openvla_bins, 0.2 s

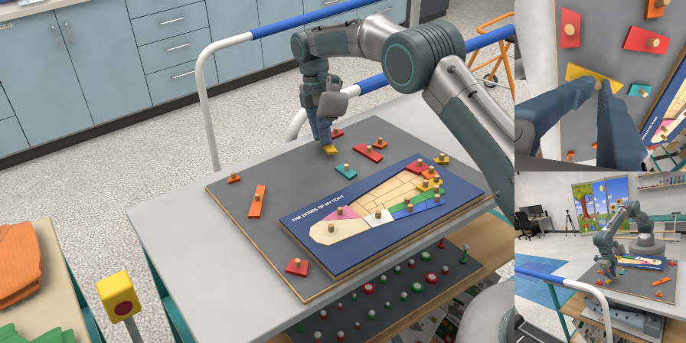R 177 -82 1214, 20 90 39, 36 30 -88, 11. Base. Camera 1508, -11 -81 -58

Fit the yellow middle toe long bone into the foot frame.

133 122 111 130 142 138 27 128 128 128
